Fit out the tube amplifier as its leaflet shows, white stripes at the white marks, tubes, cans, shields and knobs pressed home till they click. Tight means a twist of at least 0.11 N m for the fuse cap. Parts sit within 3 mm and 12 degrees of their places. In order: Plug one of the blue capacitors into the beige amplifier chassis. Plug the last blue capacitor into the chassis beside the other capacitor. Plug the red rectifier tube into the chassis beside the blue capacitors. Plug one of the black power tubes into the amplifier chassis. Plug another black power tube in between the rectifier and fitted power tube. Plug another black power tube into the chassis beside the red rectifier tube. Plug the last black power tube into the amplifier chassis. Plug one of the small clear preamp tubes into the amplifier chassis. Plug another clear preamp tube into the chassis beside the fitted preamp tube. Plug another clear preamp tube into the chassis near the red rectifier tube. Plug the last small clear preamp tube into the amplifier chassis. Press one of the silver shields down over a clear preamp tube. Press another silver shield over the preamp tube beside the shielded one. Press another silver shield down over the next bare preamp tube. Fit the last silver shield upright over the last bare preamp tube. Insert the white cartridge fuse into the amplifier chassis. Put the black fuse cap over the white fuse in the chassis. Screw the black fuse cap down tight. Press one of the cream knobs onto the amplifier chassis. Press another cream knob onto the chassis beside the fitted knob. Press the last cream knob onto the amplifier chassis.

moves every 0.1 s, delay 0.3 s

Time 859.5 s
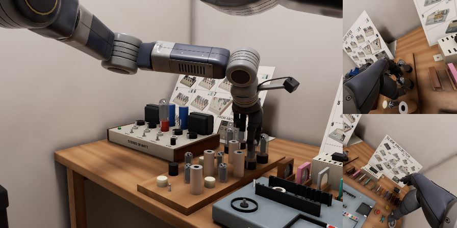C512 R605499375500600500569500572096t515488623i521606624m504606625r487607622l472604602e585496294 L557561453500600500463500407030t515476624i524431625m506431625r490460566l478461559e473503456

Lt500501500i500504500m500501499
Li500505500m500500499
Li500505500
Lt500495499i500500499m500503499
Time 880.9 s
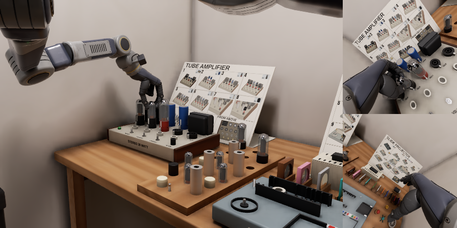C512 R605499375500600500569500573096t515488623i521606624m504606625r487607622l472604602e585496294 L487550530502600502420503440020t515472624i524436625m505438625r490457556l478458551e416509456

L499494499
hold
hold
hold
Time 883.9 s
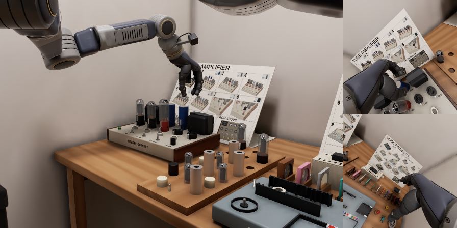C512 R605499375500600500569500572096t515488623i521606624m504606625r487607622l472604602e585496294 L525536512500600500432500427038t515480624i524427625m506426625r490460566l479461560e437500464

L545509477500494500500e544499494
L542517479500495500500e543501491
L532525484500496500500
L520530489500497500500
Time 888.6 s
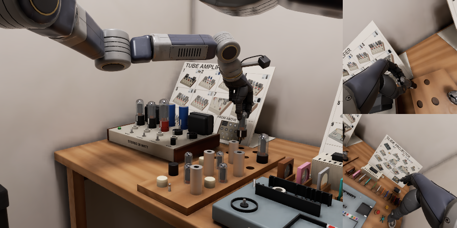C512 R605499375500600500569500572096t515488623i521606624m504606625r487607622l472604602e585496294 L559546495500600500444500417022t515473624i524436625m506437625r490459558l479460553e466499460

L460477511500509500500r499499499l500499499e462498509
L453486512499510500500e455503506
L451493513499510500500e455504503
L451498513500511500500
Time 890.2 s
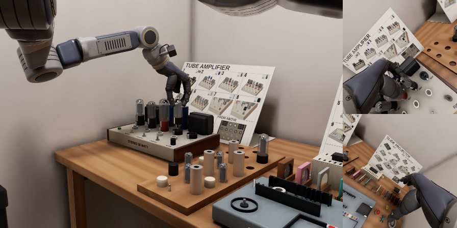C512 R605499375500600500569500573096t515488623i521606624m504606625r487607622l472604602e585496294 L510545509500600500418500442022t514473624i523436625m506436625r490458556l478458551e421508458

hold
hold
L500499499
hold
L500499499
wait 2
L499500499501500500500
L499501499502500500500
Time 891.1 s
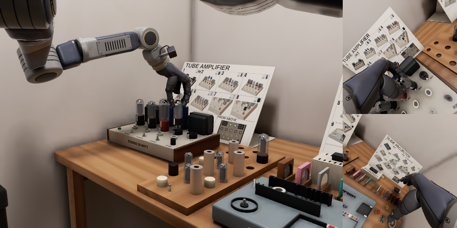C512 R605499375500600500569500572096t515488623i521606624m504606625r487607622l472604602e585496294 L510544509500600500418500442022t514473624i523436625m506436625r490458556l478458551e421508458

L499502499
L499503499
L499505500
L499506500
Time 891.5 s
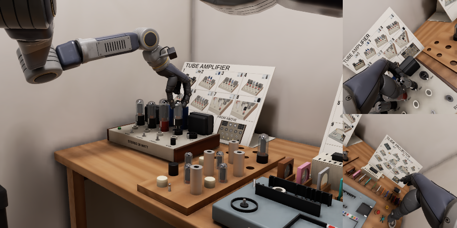C512 R605499375500600500569500572096t515488623i521606624m504606625r487607622l472604602e585496294 L510545509500600502418501442022t514473624i523436625m506436625r490458556l478458551e421508458

hold
L499500499
hold
hold
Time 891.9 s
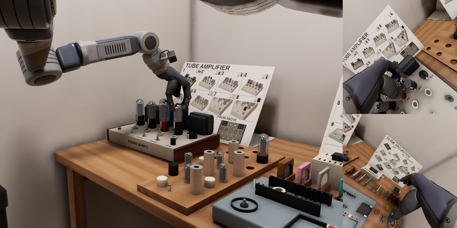C512 R605499375500600500569500572096t515488623i521606624m504606625r487607622l472604602e585496294 L510548509500600502418501442022t514473624i523436625m506436625r490458556l478458551e421510457

L500502499t502479493i499511497m500510495r500499501
L500506499t503468487i498516494m500516492
L499508499t504466486i498517494r500499500
L499509499t504466486i497518494m499517492
L499511499i497517494
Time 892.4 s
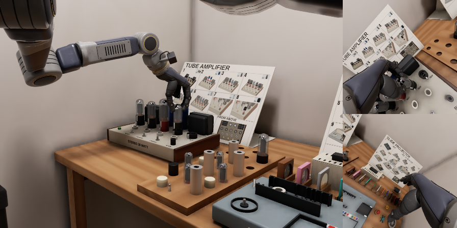C512 R605499375500600500569500572096t515488623i521606624m504606625r487607622l472604602e585496294 L510549509500600502418501442021t514472624i524436625m506437625r490457557l478458551e421510457

L499514499
L499514500
hold
L499513500
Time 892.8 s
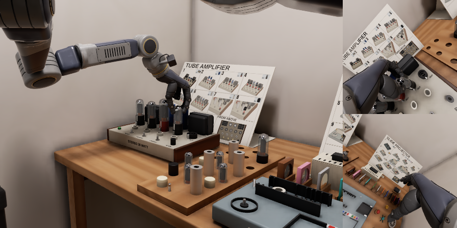C512 R605499374500600500569500572096t515488623i521606624m504606625r487607622l472604602e585496294 L510550509501600503418502442020t513472624i524437625m505437625r490457556l478458551e421511456

hold
L499512500
L499507500
L499502500
L499498500
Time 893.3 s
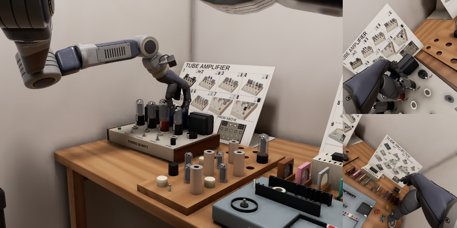C512 R605499375500600500569500573096t515488623i521606624m504606625r487607622l472604602e585496294 L510550509501600503418502442020t513472624i524437625m505437624r490457556l478458551e421511456

L499495499e498495502
L499495499
hold
hold
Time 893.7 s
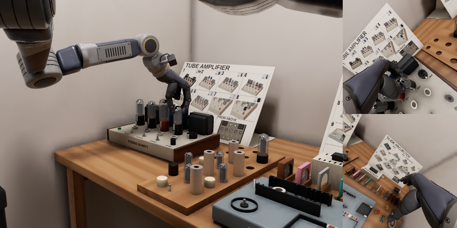C512 R605499375500600500569500572096t515488623i521606624m504606625r487607622l472604602e585496294 L510549509499600501418500442020t514472624i524437625m505438625r490457556l478458551e421510457

hold
Lt503473491i498513496m500512495
Lt501491498i499504499m500504499
Lt500501500i500499500m500499500
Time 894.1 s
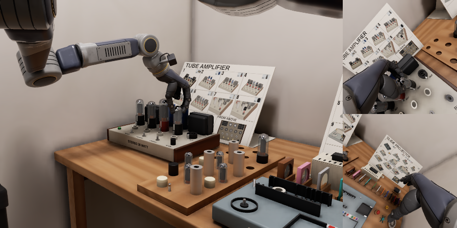C512 R605499375500600500569500572096t515488623i521606624m504606625r487607622l472604602e585496294 L510549509500600502418501442021t514472624i524437625m505437625r490457556l478458551e420510457

Lt500502500i500498500m500498500
Lt500503499i500497499m500497499
Lt500503500i500496500m500496500
Lt501504500i500494500m500494500r500502503l500502504
Lm501495500r500501503l500501503
Lt501501500m501496500r500502507l501502506
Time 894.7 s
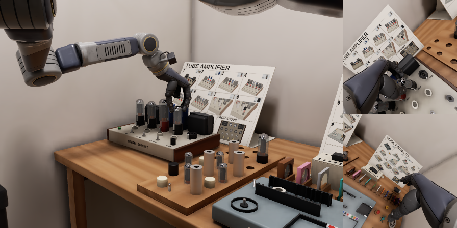C512 R605499375500600500569500572096t515488623i521606624m504606625r487607622l472604602e585496294 L510548509500600502418501442027t514476624i524434625m505435625r490457556l478458551e420510457

Li499499500
L499499499r500500504l500500503
L499493499499500500500r500500502l500500502
L500487499t500501500i500498500m500498500r500500502l500500502
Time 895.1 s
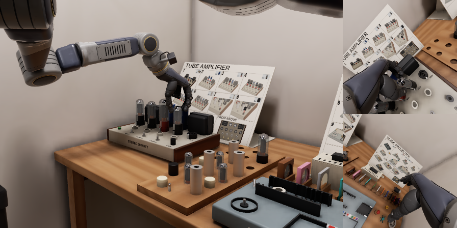C512 R605499375500600500569500573096t515488623i521606624m504606625r487607622l472604602e585496294 L510548509500600502418501442035t515479624i524429625m506429625r490459561l478460556e421510457

L506488495499500499500
L512492489
L522495483500501500500r500501501
L530497477e519496507
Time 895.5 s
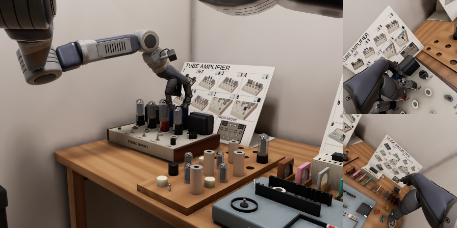C512 R605499375500600500569500572096t515488623i521606624m504606625r487607622l472604602e585496294 L510545509500600501418500442036t515479624i524428625m506427625r490459565l478461559e421508458

L536499472500502500500e523496507
L539499469500502500500e527498506
L540500468500502500500e530498505
L540500468500503500500e532497504
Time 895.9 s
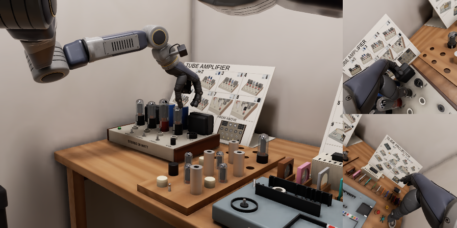C512 R605499375500600500569500572096t515488623i521606624m504606625r487607622l472604602e585496294 L522543501500600500418500443038t515479624i524427625m506426625r490460566l478461559e429507460

L540499469500503500500e534497502
L540499469500502500500e535497500
L540499469500502499500e536496499
L539500469500503499500e537495497
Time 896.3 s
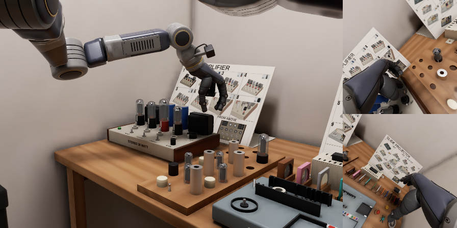C512 R605499375500600500569500572096t515488623i521606624m504606625r487607622l472604602e585496294 L540543486500600500415500447038t515479624i524427625m506426625r490460566l478461559e443506462

L538501470
L535504472501502500500
L526511479
L516516487
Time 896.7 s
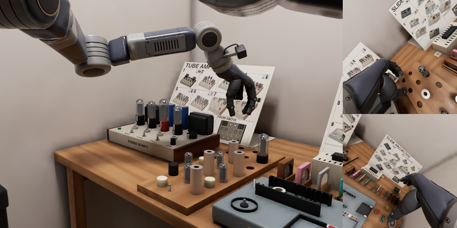C512 R605499375500600500569500572096t515488623i521606624m504606625r487607622l472604602e585496294 L558544473500600500414500450038t515479624i524427625m506426625r490460566l478461559e459504461

L506517493
L500514498
L498508500
hold
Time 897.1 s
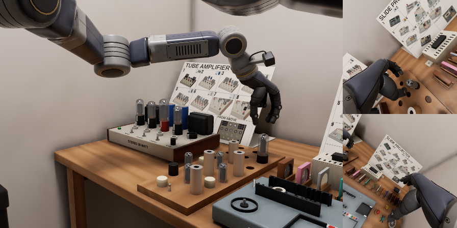C512 R605499375500600500569500572096t515488623i521606624m504606625r487607622l472604602e585496294 L569549465499600500413500451038t515479624i524427625m506426625r490460566l478461559e467506457

hold
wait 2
L498500500
hold
L498499500
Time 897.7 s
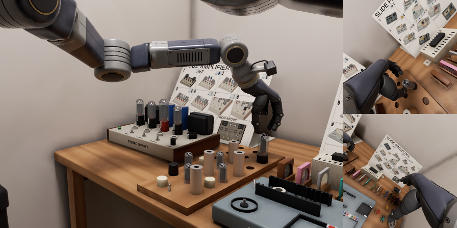C512 R605499375500600500569500572096t515488623i521606624m504606625r487607622l472604602e585496294 L569552464500600500413500451038t515479624i524427625m506426625r490460566l478461559e467507457

hold
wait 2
L498509500e500501500
L498518500
L498518500
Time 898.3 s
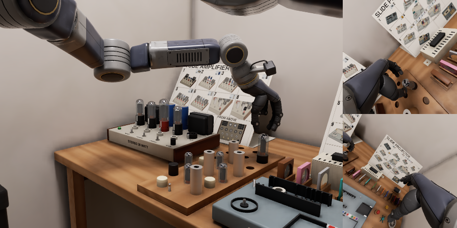C512 R605499375500600500569500572096t515488623i521606624m504606625r487607622l472604602e585496294 L568552465500600500413500451038t515479624i524427625m506426625r490460566l478461559e467507457

L499514499
L499508499
hold
hold
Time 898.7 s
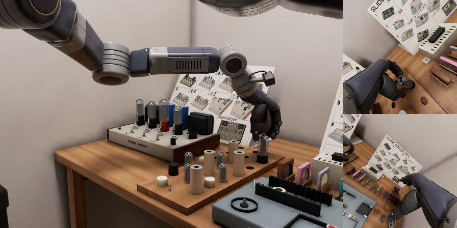C512 R605499375500600500569500573096t515488623i521606624m504606625r487607622l472604602e585496294 L568560465500600500413500451038t515479624i524427625m506426625r490460566l478461559e466510456

L498499500t500496500i500504500m500504500
Li500505500m500505500
Lt500496500
Lt500497500i500505500m500505500
Lt500497500i500505500m500505500
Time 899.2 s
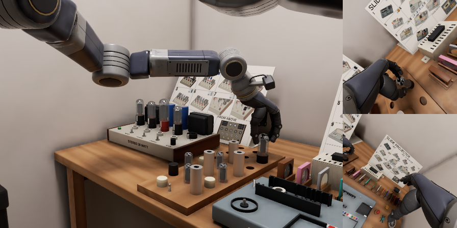C512 R605499375500600500569500572096t515488623i521606624m504606625r487607622l472604602e585496294 L568560465500600501413500451035t515478624i524428625m506428625r490460566l478461559e466510455

Lt500497500i500505500
Lt500499500i500505500m500505500
Lt500501500i500499500m500505500
Lt500497500i500502500m500501500
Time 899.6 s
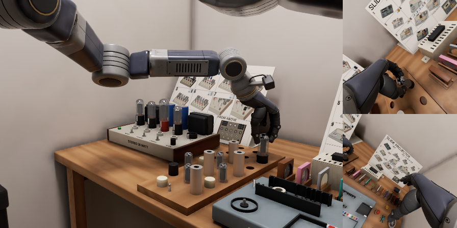C512 R605499375500600500569500572096t515488623i521606624m504606625r487607622l472604602e585496294 L568560465500600500413500451025t515475624i524434625m506434625r490460566l478461559e466510455

Lt501491498i499503499m500501499r500500498l501500499
Lt501488497i499505498m500501498r500500497l501500497
Lt501492498
Lt501492498m500504498r500500497
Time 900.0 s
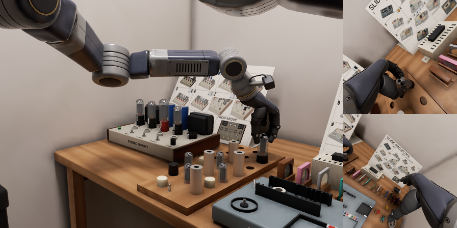C512 R605499375500600500569500572096t515488623i521606624m504606625r487607622l472604602e585496294 L568560465500600500413500451024t515475625i524435626m506436626r490460566l478461559e466510455

Li499506499r500500497l501499498
L499497500l501499498
L499491500t501491498r500500497l500499498
L498485500l500500498
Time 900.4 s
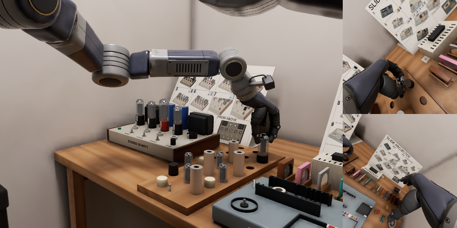C512 R605499375500600500569500572096t515488623i521606624m504606625r487607622l472604602e585496294 L568560465500600500413500451023t515473624i524435625m506436625r490460563l479461556e466510455

L496477502500499500500r500499497l500500498
L492470505500497500500l500499498e497486507
L482469511500491500500t501490498r500499498l500499498e490487509
L472473519500486500500r500499498e483491509
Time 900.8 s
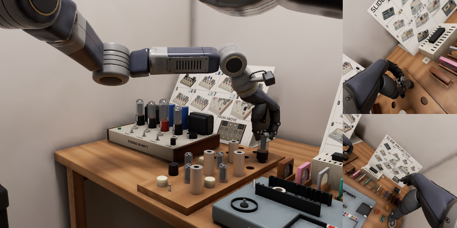C512 R605499375500600500569500572096t515488623i521606624m504606625r487607622l472604602e585496294 L568556465500600501413500451023t515473624i524435626m506436625r490460560l479460554e466508457

L467481522499483500500t501489498i499506498m500505499l500499499e480496507
L465489523499482500500t501488497i499507498r500499499e480500505
L466496523500482500500r499499499e481501504
L467498523500481500500r499498499
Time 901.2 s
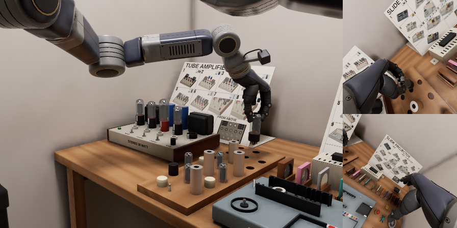C512 R605499375500600500569500572096t515488623i521606624m504606625r487607622l472604602e585496294 L559544471500600501422501438022t515473624i524435626m506436625r490459557l478459552e459504460

L468499522500481501500
L468499522500482501500
L466499523500482500500e484501501
L465500523500482500500e483500501
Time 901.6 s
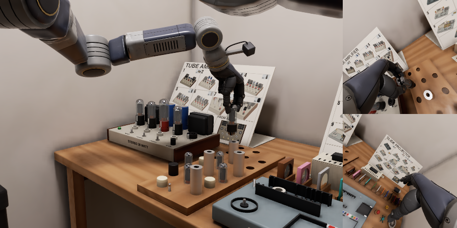C512 R605499375500600500569500572096t515488623i521606624m504606625r487607622l472604602e585496294 L545542482501600500443500418022t515473624i524435625m507436625r490457556l478458551e450505462

L465501523500484500500e484501500
L468502522500487501500
L477504516500491501500
L486506509500495500500
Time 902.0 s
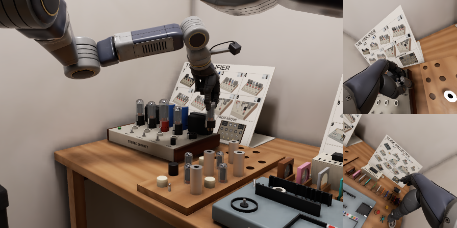C512 R605499375500600500569500572096t515488623i521606624m504606625r487607622l472604602e585496294 L530542492501600500468500405022t515473624i524435625m507436625r490457556l478458551e442506462

L493504504
L498501500501499500500
hold
hold
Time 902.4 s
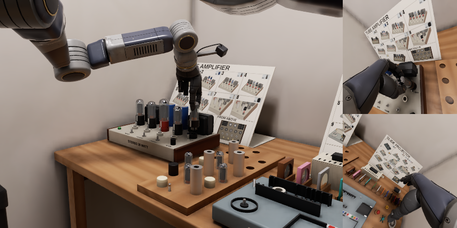C512 R605499375500600500569500572096t515488623i521606624m504606625r487607622l472604602e585496294 L521544499500600500479500402022t515473624i524435625m507436625r490457556l478458551e438508461

hold
hold
L498500500
L497501500
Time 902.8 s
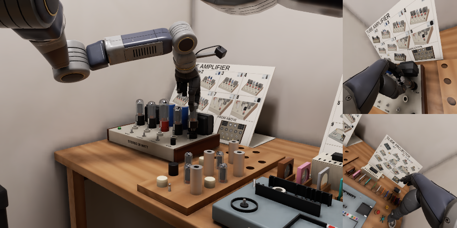C512 R605499375500600500569500572096t515488623i521606624m504606625r487607622l472604602e585496294 L521544498500600501480501402022t515473624i524435625m507436625r490457556l478458551e439508461

L497503500
L499504499
L499506499
L499506500
L499503500
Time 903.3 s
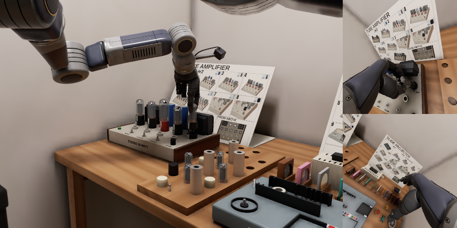C512 R605499375500600500569500572096t515488623i521606624m504606625r487607622l472604602e585496294 L521546499500600500480500402022t515473624i524435625m507436625r490457556l478458551e438509461

hold
hold
hold
hold
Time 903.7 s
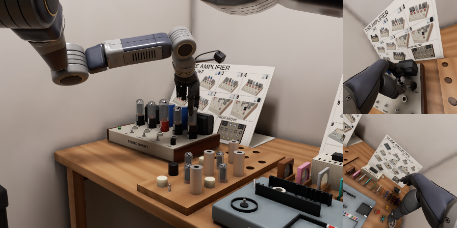C512 R605499375500600500569500572096t515488623i521606624m504606625r487607622l472604602e585496294 L521548499500600501480501402022t515473624i524435625m507436625r490457556l478458551e438510460

L499500499
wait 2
L499499499
hold
Lt500485496i499508498m499507497
L499502499t502474491i498513495m499512494r500500501
L499506499t503468487i498517494m499516492
L499508500t504467487
L499508500i498518494r500500499
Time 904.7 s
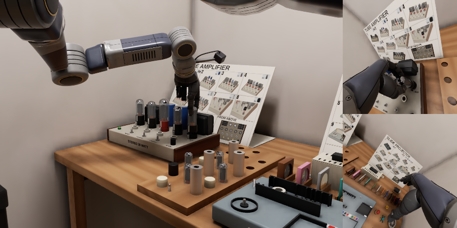C512 R605499375500600500569500572096t515488623i521606624m504606625r487607622l472604602e585496294 L521548498500600501480501402022t514473624i524436625m506436625r490457556l478458551e438510460

L499511499t504467487m499516493e500501500
L499514500
L499514500
hold
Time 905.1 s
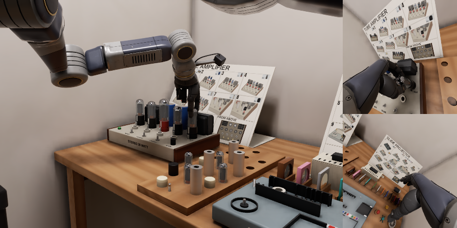C512 R605499375500600500569500572096t515488623i521606624m504606625r487607622l472604602e585496294 L521550498501600501480501402020t514472624i525437625m506437624r490457556l478458551e438511460

hold
L498507500
L498502499
L499498499
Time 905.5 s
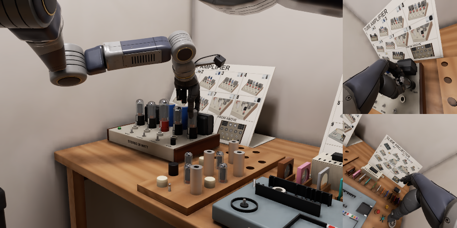C512 R605499374500600500569500572096t515488623i521606624m504606625r487607622l472604602e585496294 L521550498501600501480502402019t514471624i525437625m504437624r490457556l478458551e438511460

L499495499
L498495499
hold
hold
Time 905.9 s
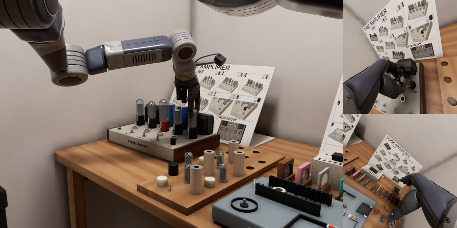C512 R605500375500600500569500573096t515488623i521606624m504606625r487607622l472604602e585496294 L521550498500600500480500402020t514472624i526437625m504437624r490457556l478458551e438510460

hold
Lt503475490i496514495m501511495
Lt501491498i499505499m501504499
Lt500501500i500499500m500499500
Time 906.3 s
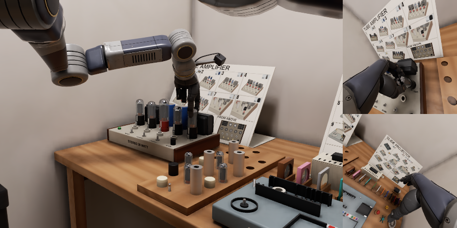C512 R605499375500600500569500572096t515488623i521606624m504606625r487607622l472604602e585496294 L521549498500600500480500402020t515472624i525436626m505438625r490457556l478458551e438510460

Lt500502500i501498500m499498500
Lt500503499i500497499m499497499
Lt500503500i500496500m499496500
Lt500505500i499494500m501493500r500502504l501502503
Lt500503500i498495500r500501504l500501503
Lt500502500i498497500m502496500r500502507l500501504
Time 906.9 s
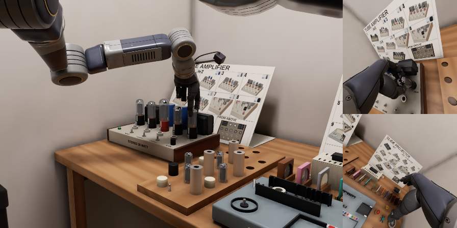C512 R605499375500600500569500572096t515488623i521606624m504606625r487607622l472604602e585496294 L521548498500600501480501402026t515475624i526433625m504435625r490457556l478458551e438510460

Ll500501502
L499498499r500500504l501502504
L499492499r500500502
L499484499t500497501i500503500m501502501r500500503l501501504
